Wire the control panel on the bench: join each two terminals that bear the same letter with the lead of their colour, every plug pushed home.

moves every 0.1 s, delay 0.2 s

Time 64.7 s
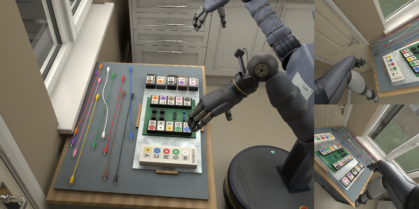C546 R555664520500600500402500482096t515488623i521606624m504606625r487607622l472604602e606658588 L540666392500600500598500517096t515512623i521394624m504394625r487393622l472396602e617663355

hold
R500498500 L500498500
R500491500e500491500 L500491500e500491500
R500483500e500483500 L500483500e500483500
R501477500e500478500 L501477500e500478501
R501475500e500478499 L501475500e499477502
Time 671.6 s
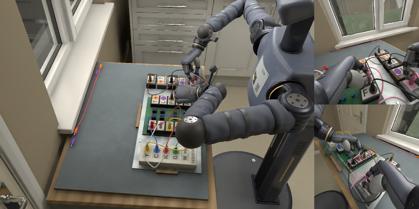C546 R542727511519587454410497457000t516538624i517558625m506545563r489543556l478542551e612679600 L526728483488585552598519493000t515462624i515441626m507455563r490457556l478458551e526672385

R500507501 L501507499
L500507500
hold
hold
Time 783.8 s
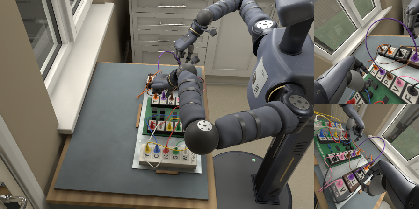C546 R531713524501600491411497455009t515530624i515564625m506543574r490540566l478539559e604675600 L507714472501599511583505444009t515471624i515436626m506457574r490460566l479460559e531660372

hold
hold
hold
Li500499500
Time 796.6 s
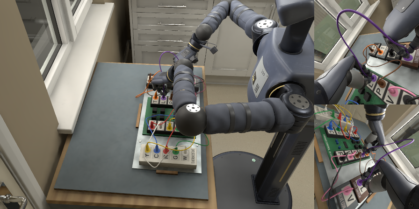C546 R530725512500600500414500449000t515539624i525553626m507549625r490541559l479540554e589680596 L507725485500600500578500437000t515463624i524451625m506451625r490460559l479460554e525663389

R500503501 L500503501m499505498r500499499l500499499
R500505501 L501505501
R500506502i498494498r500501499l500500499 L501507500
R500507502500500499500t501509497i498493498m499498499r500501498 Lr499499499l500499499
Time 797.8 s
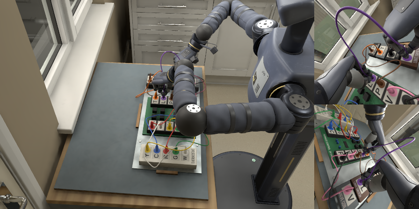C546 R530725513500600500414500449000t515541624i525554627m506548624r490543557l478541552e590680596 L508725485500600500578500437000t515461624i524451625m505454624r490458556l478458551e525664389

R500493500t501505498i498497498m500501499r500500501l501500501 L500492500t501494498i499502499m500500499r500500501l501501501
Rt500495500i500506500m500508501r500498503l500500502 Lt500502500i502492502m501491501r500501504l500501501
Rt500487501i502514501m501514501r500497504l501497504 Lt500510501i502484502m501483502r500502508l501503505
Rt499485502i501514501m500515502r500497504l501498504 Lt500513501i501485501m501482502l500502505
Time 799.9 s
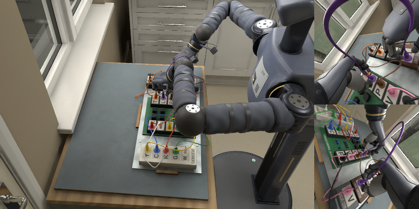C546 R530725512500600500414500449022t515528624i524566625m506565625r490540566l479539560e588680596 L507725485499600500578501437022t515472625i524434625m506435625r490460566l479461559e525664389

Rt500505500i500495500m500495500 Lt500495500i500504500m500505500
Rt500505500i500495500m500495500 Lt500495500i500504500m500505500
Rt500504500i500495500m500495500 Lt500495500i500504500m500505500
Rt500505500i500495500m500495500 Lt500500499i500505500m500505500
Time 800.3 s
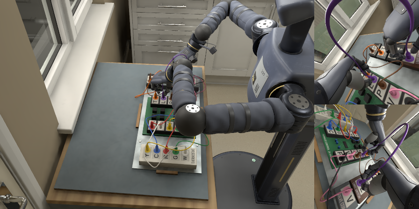C546 R529725512500600500414500449014t515533624i524561625m506561625r490540566l479539560e588680596 L506725486499600500578501437014t515467625i524438625m506439625r490460566l479461559e525664389

Rt500505500i500495500m500495500 Lt500501500i500505500m500505500
Rt500500499i500495500m500495500 Li500505500m500506500
Rt500503499i499499499m500499499 Li500505500m500506499
Rt501507497i499497498m500499498r500500499l500500498 Li500505500m500507499
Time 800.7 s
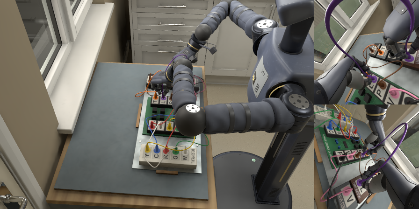C546 R529725512500600500414500449003t515537625i524556626m506555625r490540566l479539560e588680596 L506725486499600500578501437008t515466624i524444625m506443626r490460566l479461559e525664389

Rt501509498r500500497l501500497 Li499505499m500507499
Rt501505499i499499500 Li499502500
Rt501503499i499498499m500501500r500500497l501500497 Lt500492498i499503499m500502498r500500499
Rt501503499i499497499 Lt501489497i499504498m499501498r500500497l500500498
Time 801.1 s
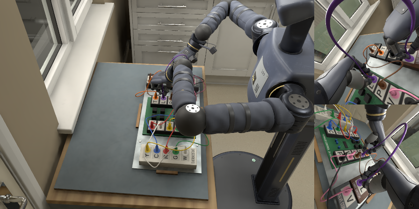C546 R529725512500600500414500449000t515539624i524555625m506552624r490540565l479539558e588680596 L506725486499600500578501437002t515467625i524449626m506450626r490460566l479461559e525664389

R499501500t501504499m500500501r500501498l500501498 Ll501500497
Rt501503499 Lm500502499r500500497
L500501500t501492498m500501500r500500497l501499498
Rt501504499r499501499 Lr500500497l500499498
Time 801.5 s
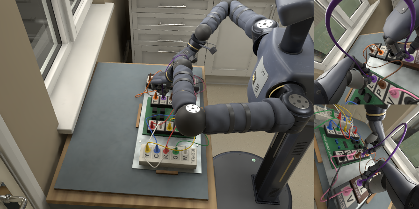C546 R529725512500600500414500449001t515538624i524555625m506553624r490540561l479539555e588680596 L506725485500600500578500437000t514464624i524449625m506452624r490460564l479461558e525664389

R500501500l500501499
R502502500r500501499 L501502500r500499498l500499498
R502503501t501506498i499497499m500499499r500501499 L501504500
R502505501i499496499r500501498l500500499 L501506499
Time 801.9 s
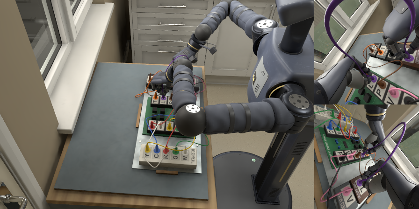C546 R529725512500600500414500449000t515538624i524555625m506552625r490541560l479540554e588680596 L507725485500600500578500437000t514463624i524449625m506453624r490460561l479460555e525664389

R501505501 L500507499
Rt501505499
hold
hold
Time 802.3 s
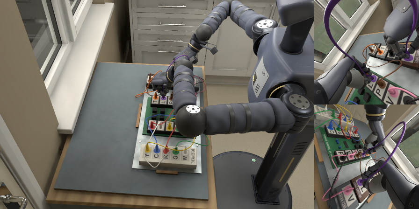C546 R530726512499600500414499449000t515539624i524556625m506552624r490542558l478541553e589680596 L507725485499600501578501437000t514462624i525448625m506453624r490459560l479459554e525664389

R499506502r500499501l501500501 L500507499
R499508502r500499502 L501509499r500500501l500501501
R500510502 L500511498e500501501
R500511502l500499501 L499512498
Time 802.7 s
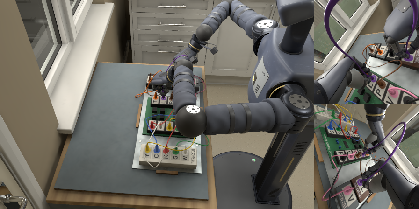C546 R530726512499600500414499449000t515539624i524555625m506552624r490542558l478541553e589680596 L507726485499600501578501437000t514462624i525448625m506453624r490459560l479459554e525665389

R499510502r500500501 L499512498
R499510502 L499511498l501500501
R499511502
L498511499
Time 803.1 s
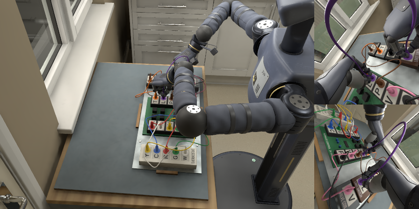C546 R530727512499600500414499449000t514539624i524555625m506552624r490541560l478540555e590681596 L507727485499600501577501437000t514462624i525448625m506454623r490459560l478460554e525664389

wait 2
R500506502t501503499i500498499 L499507499t501495498i498503499m501497501r500500501
R500502501t500501500i500499500 L500503500t501501499i500497500m501491502r500500502l500500502
R500501500t500498500i500501500m500501500 L500501500t501507500i500490500m501483502r500500503l500501503
R500499499t500497500i499503500m500503500 L500499500t501509501i499486501m501482503
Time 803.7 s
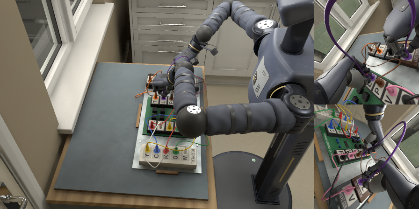C546 R530727512499600500414499449000t514539624i524556625m506552624r490541561l478540555e590681596 L508727485499600501577501437000t514462624i525448626m506454623r490459561l479460555e525665389

R500498500t500496500i500504500m500505500 L500497500t500508501i499488500m500483502r500500502l500500502
R500496500t500492500i500509500m500510501r500500501l500500501 L499495500i499495500m500489501r500500502l500500502
R500494502t500492500m500510501r500500502l500500502 L498493498
R499492504l501499503 L497491496i500501500r500501501
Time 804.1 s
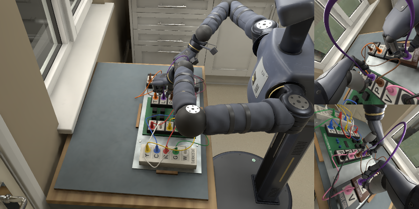C546 R530726512500600500414500449006t514536624i524558625m506555624r490541561l478540555e589681596 L508726485500600500578500437019t515470624i524435626m507437625r490459564l479461558e525664389

R497489509t501497500i500501500r500500502 L495488492
R496486512m500501501r500500502l500500502 L494486488
R496482514m500501501r500500502l500500502 L495483486m500503500
R498480515 L497480485m500505500
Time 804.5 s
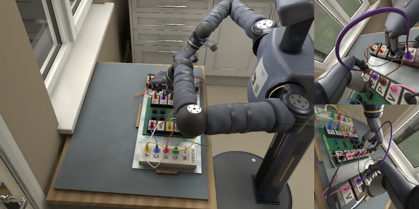C546 R530723515500600500414500449022t514529624i524566625m506564625r490541563l479539558e591679597 L506723483500600500578500437025t515472624i524434626m507430625r490460566l479461560e526662387

R502476515r500499501 L501476485
R505473513r500499501 L503474487e508483487
R505476510 L504476489
R504481507 L503481491
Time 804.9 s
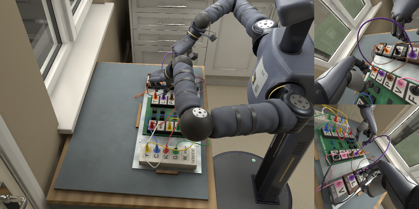C546 R529714521500600500414500449022t515528624i524565625m506565626r490541565l479539560e596676598 L505714477500600500578500437023t515472624i524435626m507434626r490460566l479461560e529658380

R502490504 L501490495
R500497501 L500497499
L500500500
hold
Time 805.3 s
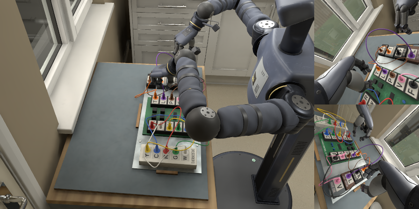C546 R531705524500600500414500449022t515528624i524565625m506565626r490540566l479539560e600674599 L506706473500600500578501437023t515472624i524435626m507435625r490460566l479461560e531653376

hold
R501493503t500496500i500505500m500505500 L500494495t500504500i500496500m500496500
R501485506t500494500i500507500m500507500 L500486491t500506500i500494500m500493500
R502477509 L501476485
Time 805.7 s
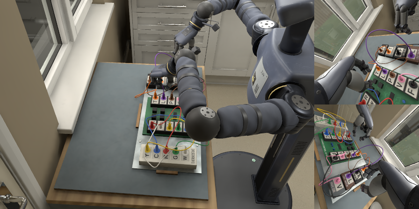C546 R531705524500600500414500449022t515528624i524565625m506565626r490540566l479539560e600674599 L506705473500600500578500437023t515472624i524435626m507435625r490460566l479461560e531653376

R504471512 L502470480m500497500
R505471516 L502471474
R505474520 L502475468e518492472
R506479523 L501479462e522495468
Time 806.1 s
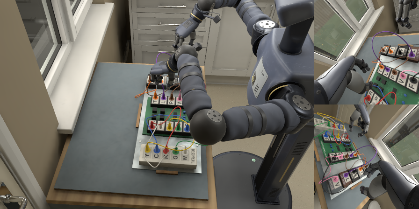C546 R531696528500600500414500449035t515523624i524572625m506572626r490540566l479539560e602672599 L507696467500600500578500437034t515478624i524429626m507428625r490460566l479461560e535649370

R506482525 L501482459
R505487522 L502487465
R503491515 L501491475
R501496508 L500495488
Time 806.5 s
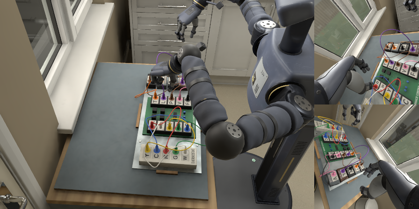C546 R534687538500600500414500449035t515522624i524572625m506572626r490540566l479539560e608670600 L507687451499600500578501437035t515478624i524429626m507428625r490460566l479461560e544648357

hold
hold
L500500500
L500500499
